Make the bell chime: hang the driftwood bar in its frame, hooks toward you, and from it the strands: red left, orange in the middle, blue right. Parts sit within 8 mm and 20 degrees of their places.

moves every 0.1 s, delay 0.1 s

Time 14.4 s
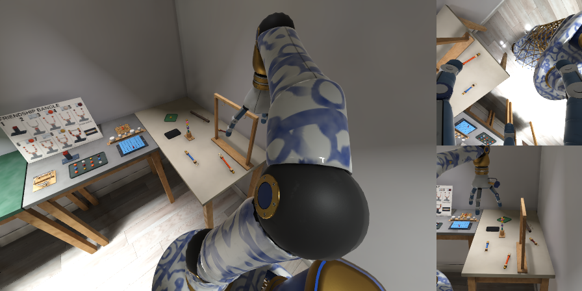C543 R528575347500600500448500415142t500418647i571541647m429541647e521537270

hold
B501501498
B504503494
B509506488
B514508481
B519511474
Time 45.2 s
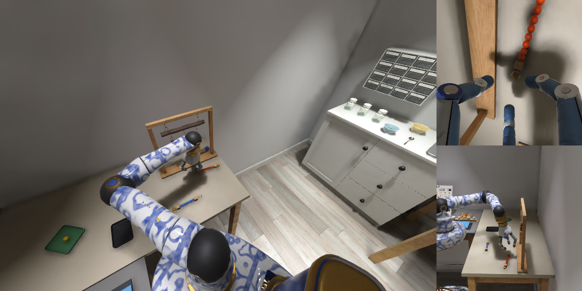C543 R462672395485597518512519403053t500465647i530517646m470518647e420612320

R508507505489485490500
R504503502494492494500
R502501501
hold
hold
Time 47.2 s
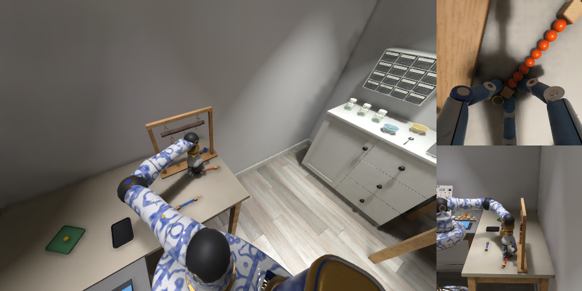C543 R467687396500600500534500406021t500479647i517510647m487508647e424622326

Ri495497500m501499500
Rt500502499i499499499m502499499
Rt500506498i495497497m506496497
Rt500509496i492495495m510494494
Rt500510496i489493494m512492493
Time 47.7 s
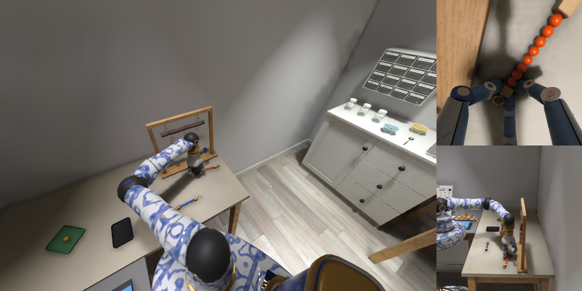C543 R467687396500600500534500406017t500480647i514508647m489507647e424622326

hold
hold
R500487500501500502500
R500474501502502505500e501484503
R500464501504508512500e503474505
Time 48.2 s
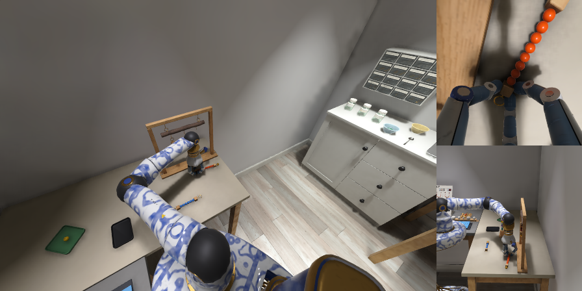C543 R466684396498600501534502406013t500480647i510508645m492507646e424621326

R500463502506514520500i496495497m507491495e507466508
R501464503508517526500e511462511
R501468502509518527500
R500469502509518527500i497494498m506491496
R499471502509518527500e516458505
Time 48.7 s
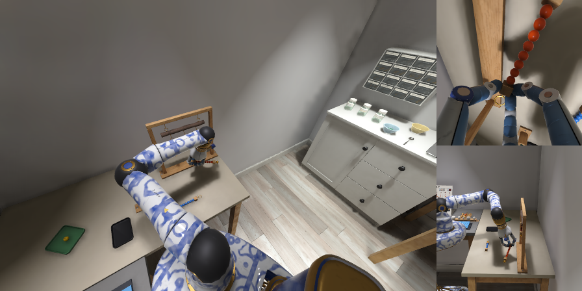C543 R465666398463591520504522403012t500480647i509507645m492507646e428605330

R499473501509518527500i498494498m505490495e519455503
R499475501509518527500
R499477500509517527500
R498479501509517527500
R498482500509518527500t500511495i498494498
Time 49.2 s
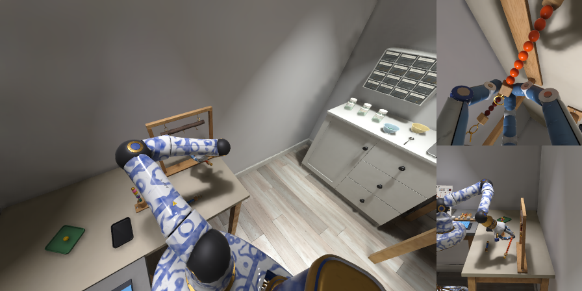C543 R464650399435555552456529415012t500479647i510507645m492506646e438582332

R498483500509518526500e512485502
R498483500509518526500e510487501
R497482501508518526500t500512495i499495499m504490496e510487499
R495480503508518525500
R493479505509517524500
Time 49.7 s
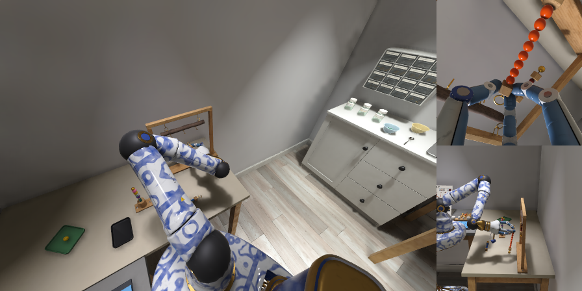C543 R462639401441515579422511439012t500479647i510507645m492506646e443574331

R492482506508513519500i500494499
R493486506505508513500
R495492504503504506500
R498497501
hold
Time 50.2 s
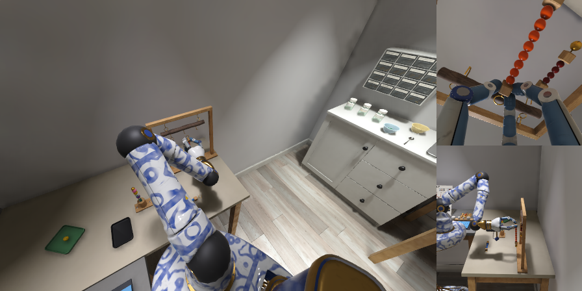C543 R460633403451497587413499451012t500479647i510506645m492506646e445570329

hold
R497499505498503504500
R493498509496505507500
R493498510496504505500
R495499509
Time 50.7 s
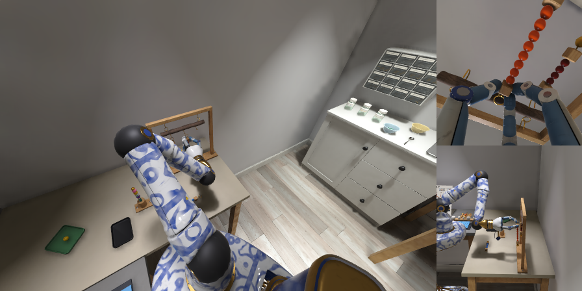C543 R458632406455497589411492455012t500479647i510506645m492506646e445568328

R495500509
R494500509
R495502508
R496504506
R497506505
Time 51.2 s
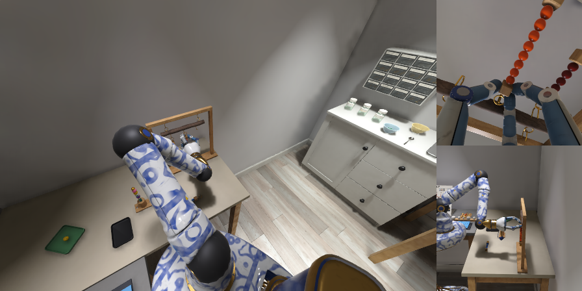C543 R455633411455498589411491455012t500479647i510506645m492506646e444569327

R498506504
R499506503
R499505501
R500503500
R500501500
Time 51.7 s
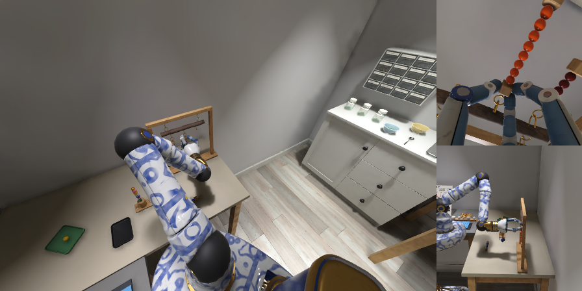C543 R454636412455498589411491455012t500479647i510506645m492506646e443571328

hold
hold
Rt500506497i500497499m502495498
R500501500t500499500i499500500m501500500
Ri501501500m499500500
Rt500499500i502501500m498501500
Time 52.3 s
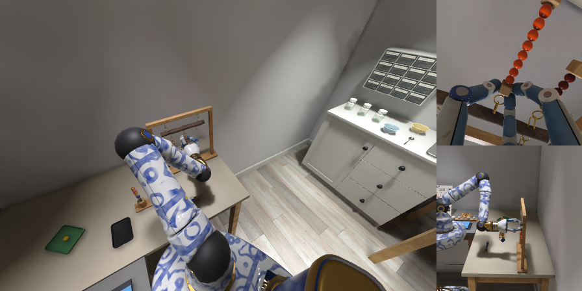C543 R454636412455498589411491455014t500477647i510507645m491506646e443571329

R499500499t500499500i503501500m498501500
R498501499t500498500i503501500m497501500
Rt500493499i510505501m487506500
Rt500488499i515508501m483509500
Rt500488499i516508501m483509500
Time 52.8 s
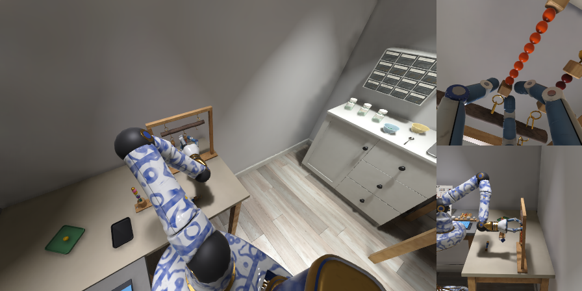C543 R454637412455498589411491455028t500472647i516510646m484510646e443572329

Rt500494500
Rt500499500i506503500
Rt500502500
R501500499
R504500491t500501500
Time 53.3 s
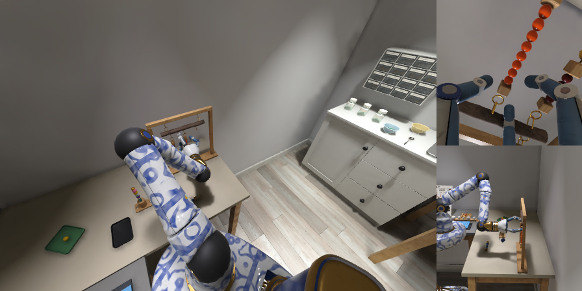C543 R454637412455498589411491455053t500465647i530517646m470517646e443572329

R509501483499501500500
R514506478495505502500
R516512478489509503500
R515518480482515504500
R513523482478520505500
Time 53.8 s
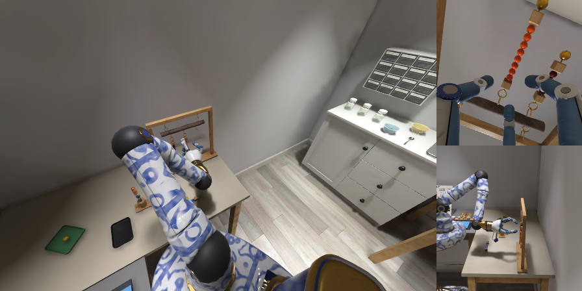C543 R460641402464506593408485465053t500465647i530517646m470517646e444568326

R510525484475523506500
R507526485474523506500
R504527483474523506500
R502527481473524506500
R500526477472523507500
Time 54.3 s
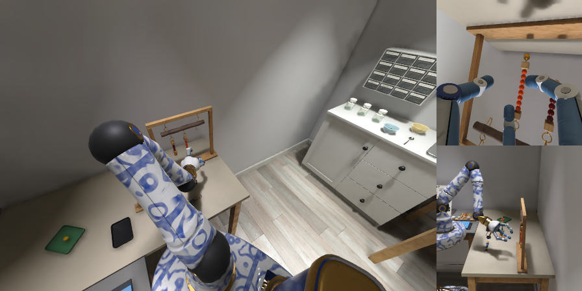C543 R465655394498544590406469513053t500465647i530517646m470517646e447554311

R501525472471522508500
R502523468470521509500
R502521465469520510500
R502518463469518511500
R503515462469517512500
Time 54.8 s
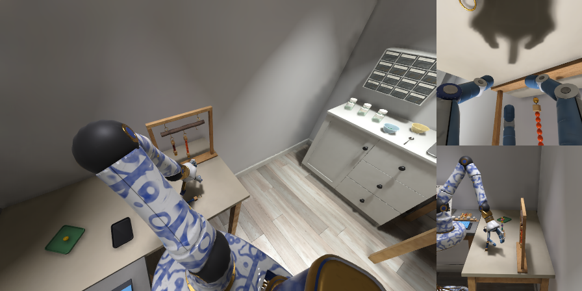C543 R467668377515583554424475560053t500465647i530517646m470517646e450547301

R505513460469517513500
R505512461470516513500
R504509467475513512500
R502506476482510510500
R501503487490506506500
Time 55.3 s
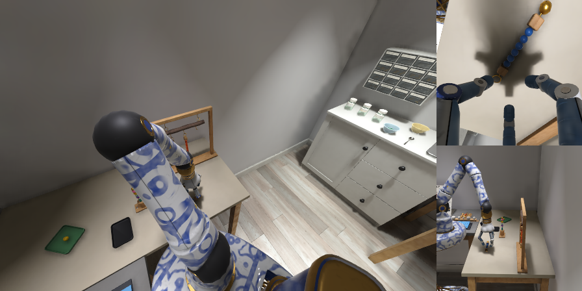C543 R469675356502600504449497586053t500465647i530517646m470517646e458546307

R500501495495502502500
hold
hold
R502510503t500503500i498499500m502499500
R503520504t500505500i496498500m503498500
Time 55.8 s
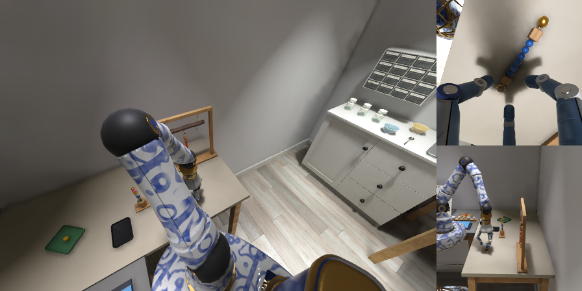C543 R469677355500600500450500587053t500466647i530517646m470517646e458547310

R502523504t500505500
R501519502t500505500i496498500m503498500
R501514500t500505500i496498500m503498500
R501509500t500505500i496498500m503498500
R500504500500499501500t500505500i496498500m503498500
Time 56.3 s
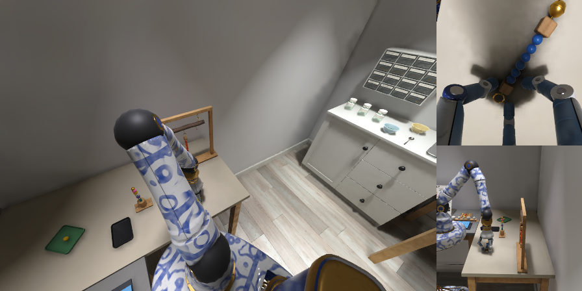C543 R470686356500600500450500587040t500473647i525514646m474515646e457551318

R500501500t500505500i496498500m503498500
Rt500505500i496498500m503499500
Rt500505500i496497500m503499500
Rt500505500i496497500m503498501
Rt500505500i496497500m503498500
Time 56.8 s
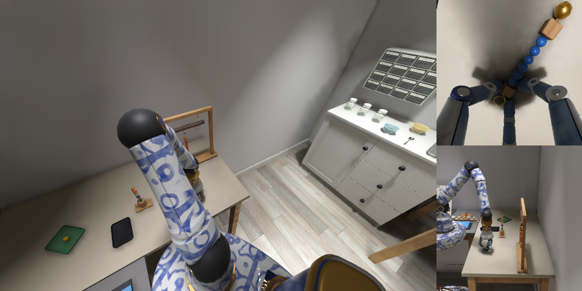C543 R470686356499600500450500586028t500481647i519511646m478513646e458552319

Rt500500499i496497500m504498500
R500500499i495497500m505497500
Rt500499499i495496499
Ri495496499m504497500
Ri495496499m505497500
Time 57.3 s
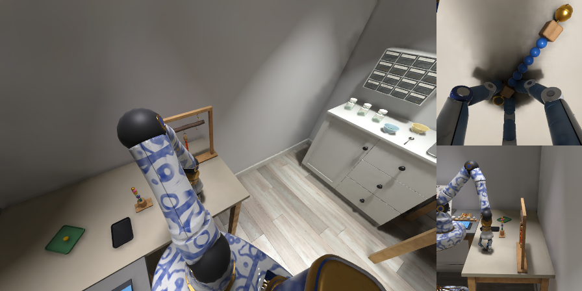C543 R470686355499600500450500586021t500480647i514509647m484510647e458552319

Ri495497500m505497500
Ri500499500m505497500
Rt500503499i496497498m503498498
Rt500506497i492495495m507496495
Rt500510496i488493493m510494494
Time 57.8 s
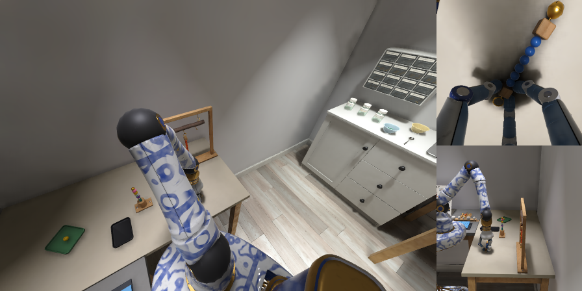C543 R470686355499600500450500586017t500479647i512507647m487508647e458552319

Rm510494494
hold
R501492501501500499500i490493494
R501479503502499499500
R504467514507496496500
